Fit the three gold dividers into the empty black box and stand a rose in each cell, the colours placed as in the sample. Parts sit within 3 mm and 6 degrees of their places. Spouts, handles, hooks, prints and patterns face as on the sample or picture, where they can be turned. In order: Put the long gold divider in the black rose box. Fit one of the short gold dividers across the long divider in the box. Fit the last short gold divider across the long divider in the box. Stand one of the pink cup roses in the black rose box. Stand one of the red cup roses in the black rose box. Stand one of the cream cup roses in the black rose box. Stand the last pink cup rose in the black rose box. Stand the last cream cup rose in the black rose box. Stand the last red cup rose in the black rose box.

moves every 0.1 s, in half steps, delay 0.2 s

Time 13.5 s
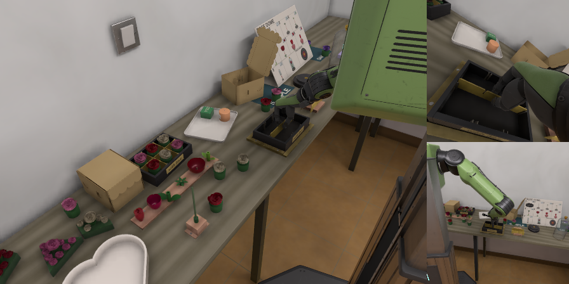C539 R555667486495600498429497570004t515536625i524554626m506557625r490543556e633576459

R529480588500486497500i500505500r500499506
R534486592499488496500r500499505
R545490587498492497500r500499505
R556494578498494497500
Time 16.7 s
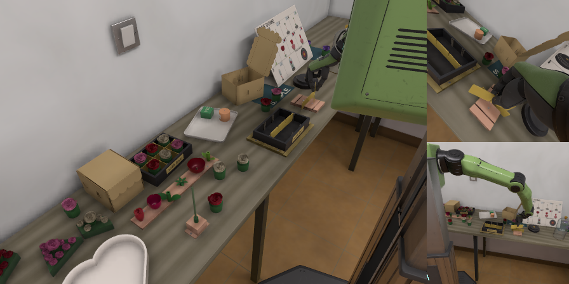C539 R590655525500600493404502529000t515541624i524552626m506554625r490541560e623551479

R445474476499466506500r500501497
R445474473501464504500
R446474471500464503500
R444474469498466504500
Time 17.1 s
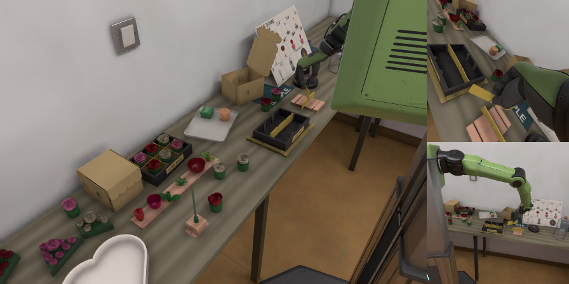C539 R578649520499600492400499502000t515541624i524552626m507554625r490542556e617546484

R444474469498466504500
R446474468497466502500
R447472465497466502500
R447472465497464502500
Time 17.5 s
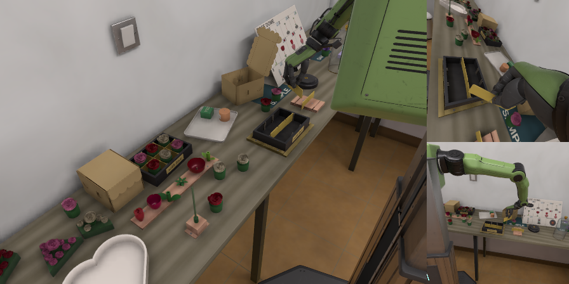C539 R566644513499600490403497476000t515541624i524552626m507554625r490542556e609540488

R448472464497464502500
R450472463497466502500
R450470463497466502500
R451470461497466502500
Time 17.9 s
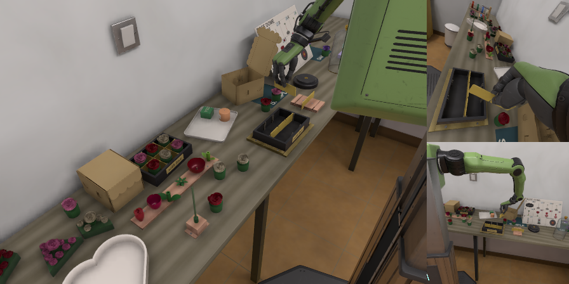C539 R554638505500599488413494451000t515541624i524552626m507554625r490542556e599534492

R453470460497466502500
R453470460498466501500
R453468457498464501500
R453466457497464502500
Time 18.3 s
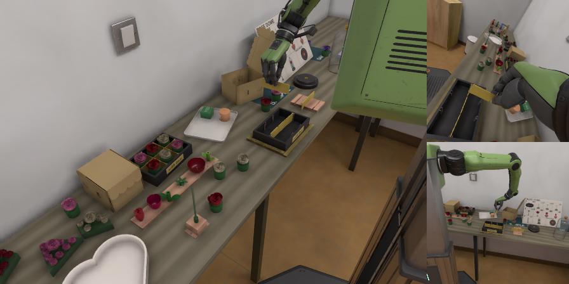C539 R543631496503599487429492430000t515541624i524552626m507554625r490542556e586528494

R456466458497466502500
R461468461498470501500
R470472467497474500500
R483484480498484501500
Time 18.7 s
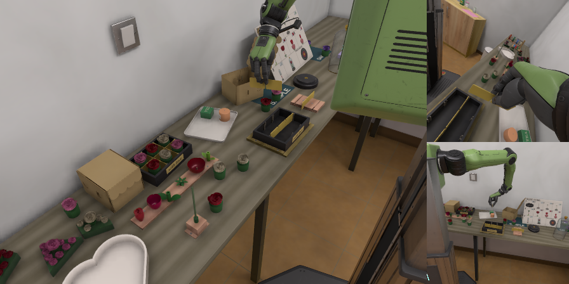C539 R534624487505599486449491414000t515541624i524552626m507554625r490542556e573521493

hold
hold
hold
B500500499
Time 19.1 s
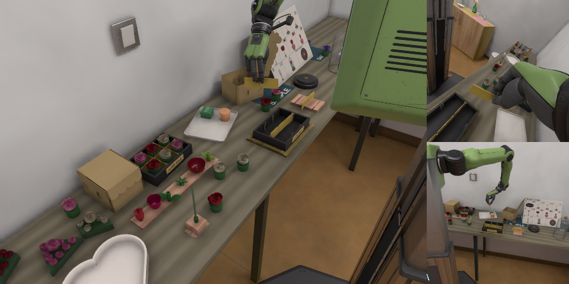C539 R532622485506599486456490411000t515541624i524552626m507554625r490542556e570519492

B500500489
B500500472
R503500500 B500500455
B500500446
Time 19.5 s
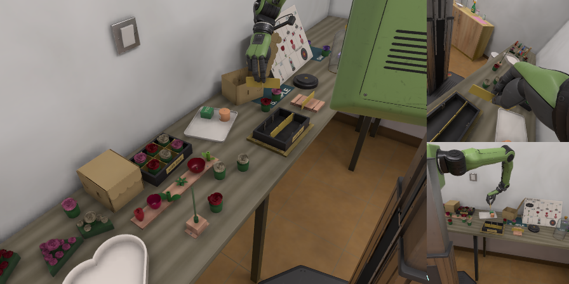C539 R536622487505599486452490413000t515541624i524552626m507554625r490542556e574519493

R506500501 B500500446
B500500455
B500500473
hold
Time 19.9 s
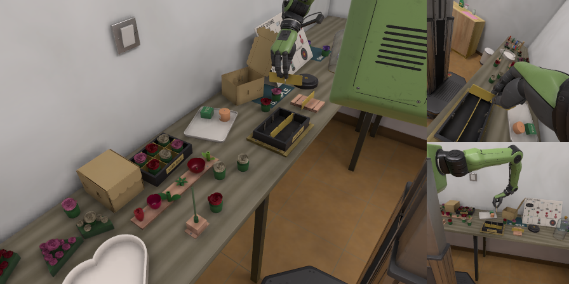C539 R557622492503599485439489421000t515541624i524552626m507554625r490542556e595519492

R494498499
hold
R499500498
hold
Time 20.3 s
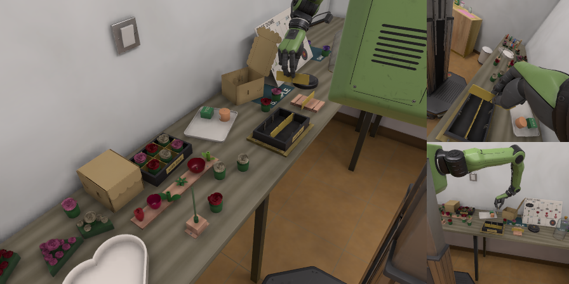C539 R558622492503599485438490422000t515541624i524552626m507554625r490542556e597519491

hold
hold
hold
R500498500499500498500
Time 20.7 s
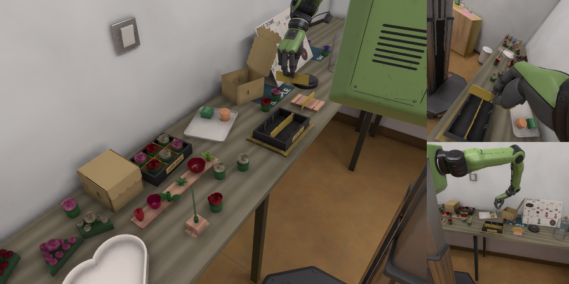C539 R558622492503599485438490422000t515541624i524552626m507554625r490542556e597519491

R501498502
hold
hold
Rt503514495i498492497m499495498r500501500
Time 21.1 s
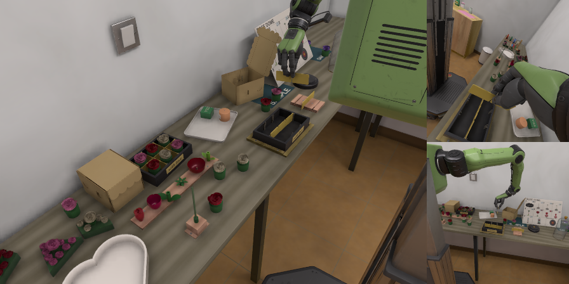C539 R558622492503599484438490422000t515541624i524552626m507554625r490542556e596519491

hold
R499506498e500506500
R499520498e500520500
R500532500e500532500
R498544501e500540500
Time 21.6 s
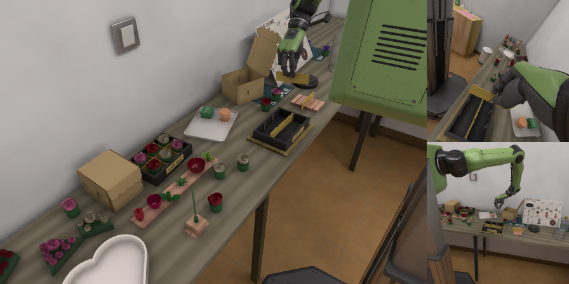C539 R558623492503599484438490422000t515541624i524552626m506554625r490543556e596521491

R498552501e500544500
R498554501e500546500
R498550501e500544500
R497546500e500544500
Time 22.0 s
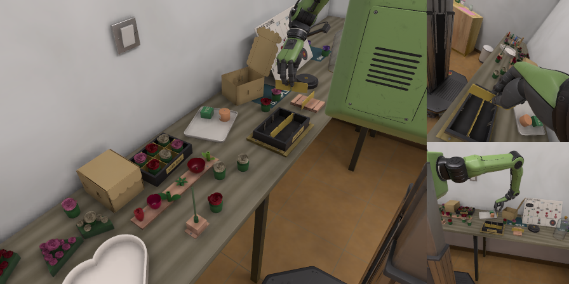C539 R558633492504599485438491422000t515541624i524552626m506554625r490543556e596531491

R496546501e500542500
R497546502e500542500
R497546502e500544500
R498546501e502544499
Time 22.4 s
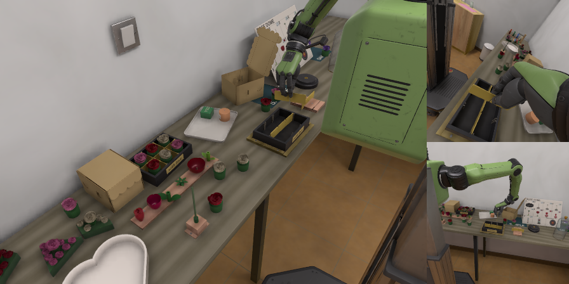C539 R558644492504599486438491422000t515541624i524552626m506554625r490543556e596541491

R497546500e500544500
R498546501e500544500
R497538502e502542499
R498526501e502534499
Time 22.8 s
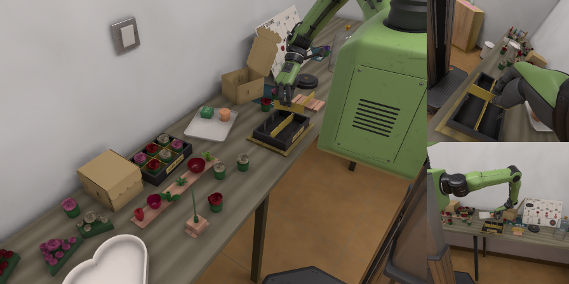C539 R558653492504599485438491422000t515541624i524552626m506554625r490543556e596551491

R497512500e502516499
hold
hold
R502500499
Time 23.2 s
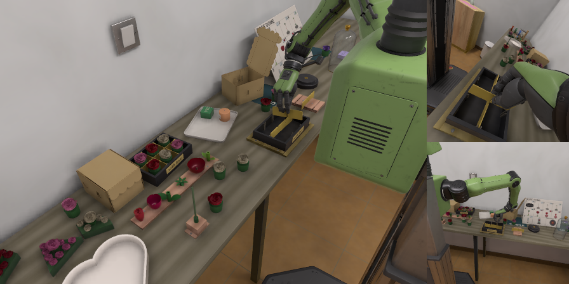C539 R558658492503599484438490422000t515541624i524552626m506554625r490543556e596555491

hold
hold
R499502498500506500500
R499502498502510499500
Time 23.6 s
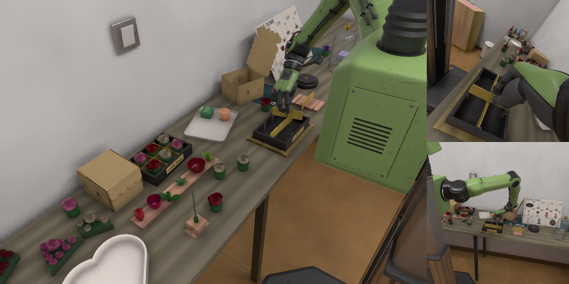C539 R558658492503599484438490422000t515541624i524552626m506554625r490543556e596555491

R499502498499512498500
R499502498499514498500i497491496
R499506498502508499500
R499512498505502496500
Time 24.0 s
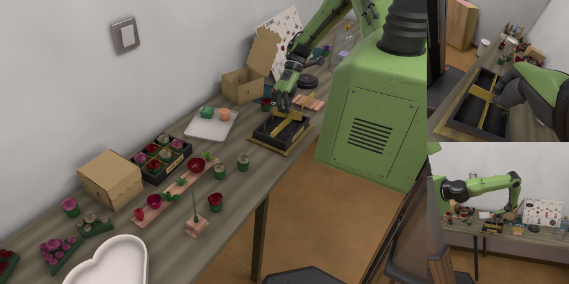C539 R558659492503599484431490428000t515541624i524552626m506554625r490543556e599555491

R498514497506500495500
R496512495506500495500
R498508497
R498504501503498498500
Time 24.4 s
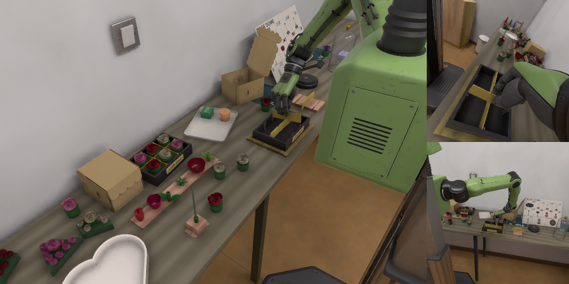C539 R557661492506599487430495429000t515541624i524552625m506554625r490543556e598555491

hold
hold
R500502500501502504500
R502502499503502510500
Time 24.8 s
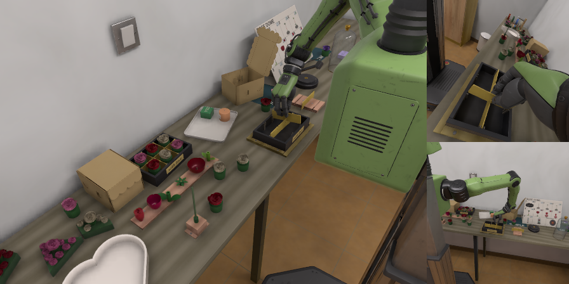C539 R557662492507599489431497428000t515541624i524552625m506554625r490543556e596555491

R503504498502500513500
R506504498501500512500
R504502499502500509500
R503502498503500508500
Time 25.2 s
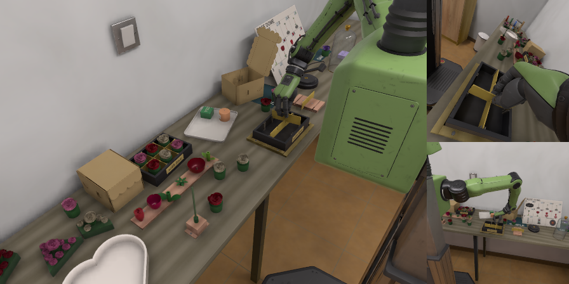C539 R558663492499600490431492428000t515541624i524552625m506554625r490543556e602557491

R502508496505500504500
R502514496507500500500
R500512497
R499506498502500499500
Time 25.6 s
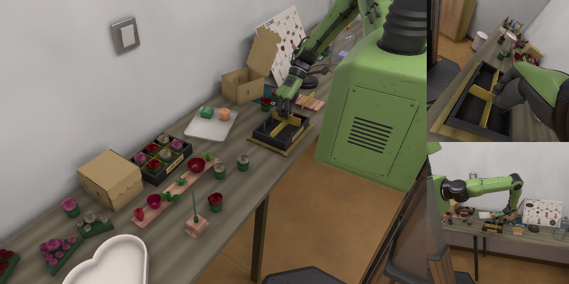C539 R558664491495600494431493428000t515541624i524552625m506554625r490543556e604558491

hold
hold
Rt502512496i498493498
Rt501505498i499497499m500498499
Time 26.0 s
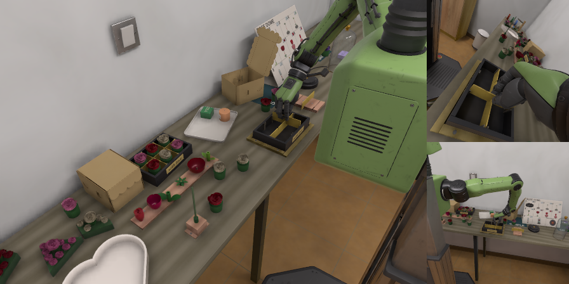C539 R558665491496600495431494428000t515541624i524552625m506554625r490543556e604558491

Rt500499500i500501500m500501500
R498496501t500498500i500502499m500502500
R498486501493498498500t500497500i500503500m500503500
R496474498486496495500t500496500i500504500m500504500
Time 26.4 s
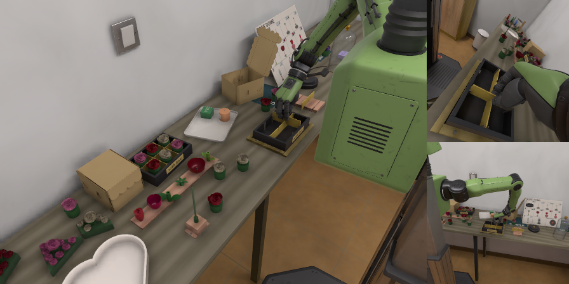C539 R558665491496600495431493428001t514539624i524553626m506556625r490543556e604558491

R490476487488498497500t500494500i500507500m500505500r500498504
R486486481m500503500r500497506
R489498486500500500500r500497507
R495508494506500501500t501499500i500501500r500499506
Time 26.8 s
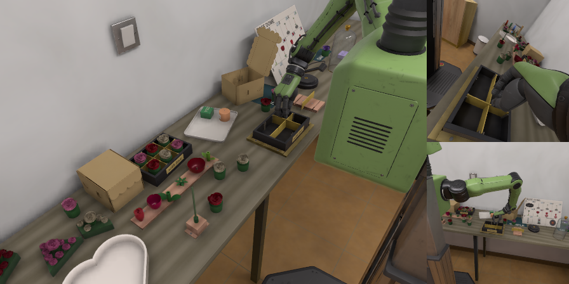C539 R556661489498599487432490428011t514534624i524560625m506560625r490541559e602556491

R500518497510502503500r500500504
R500524497512502503500
R500524497512502503500r500500501
R500520497510502503500r500500501
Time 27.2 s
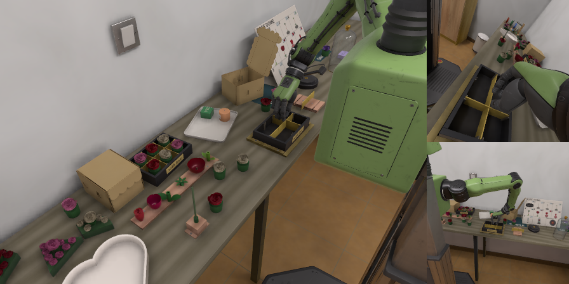C539 R556664488497600494431493428013t515533624i524561625m506561625r490540565e602556491

R500510497507502502500
hold
R501508502
Rt500501500
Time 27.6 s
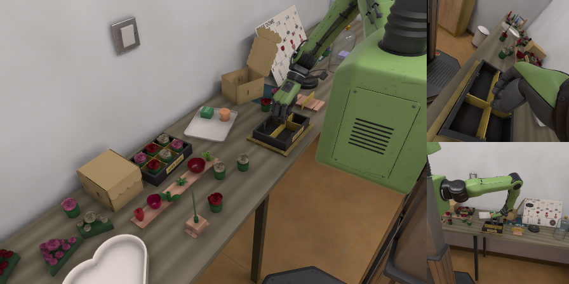C539 R555666488495600499431496428013t515532624i524560625m506561625r490540566e604557491

Ri500502501
hold
R504510502502500499500t499502500
R503514500504500499500
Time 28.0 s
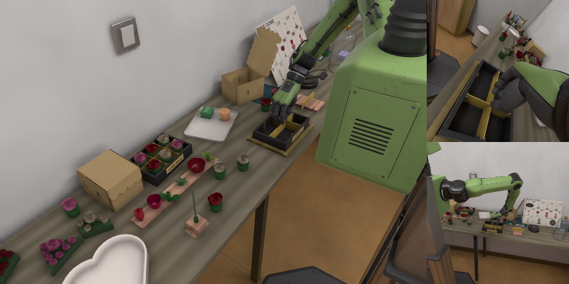C539 R555666488495600499431496428013t515532624i523559625m506561625r490540566e603557491

R503514500506502501500i501503502
Ri501504502
Rt499504499i501505502
Rt499505499i501507502
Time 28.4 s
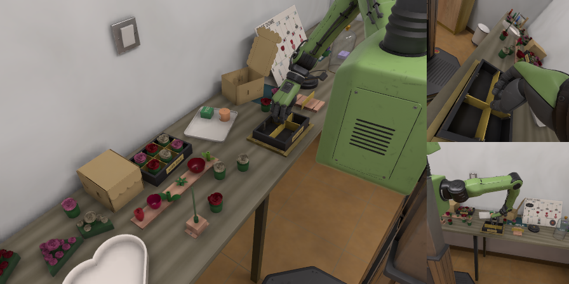C539 R555666487495600502430498428014t515530625i523557625m506561625r490540566e603557491

hold
Rt499506499i501508502
hold
Rt499506499i501508503
Ri501508503
Rt499506498i501509503
hold
Rt500507498i502510503
R505516504
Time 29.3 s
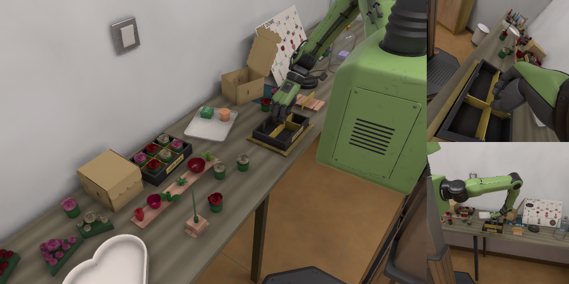C539 R555666487495600501430497428013t515531625i523558625m506561625r490540566e604557491

R505518504i502511503
Rt500508498
Ri502512503
hold
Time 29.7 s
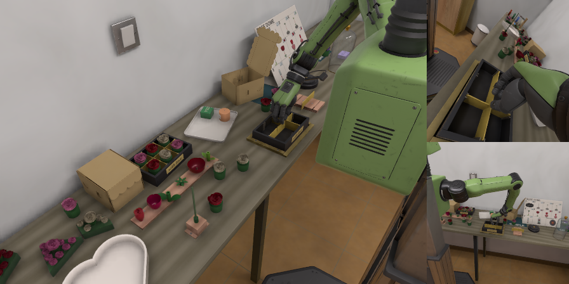C539 R555666487494600501430497428013t515531625i523559625m506561625r490540566e604557491

Rt500509498i502513503
hold
R507518502t500509498i503513503
R507520502i503513503
hold
R507522502t500509498i503514504
hold
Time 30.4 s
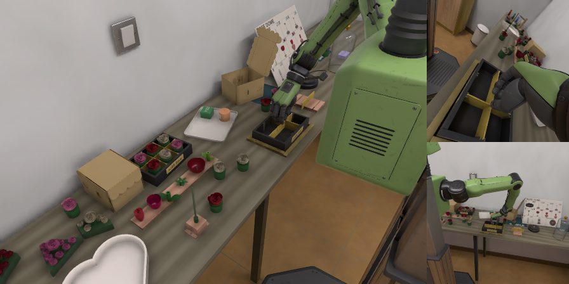C539 R555666488494600501430497428013t515532625i524560624m506561625r490540566e604557491

hold
R496506508499500498500i502515504
Rt500510497i502516504
R500508503
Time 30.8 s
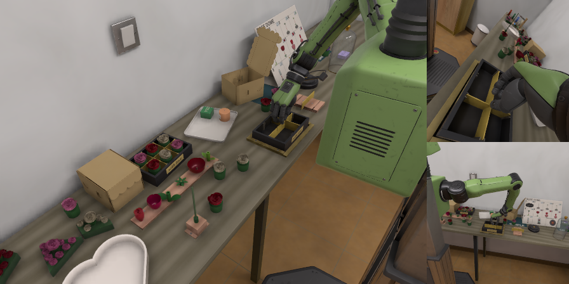C539 R554665488495600500430496428012t515534624i524561626m506561625r490540566e603557491

R502508499i501513502
Rt500505498
R500506500t500495501
R501496502t500493502i501512502e503490500
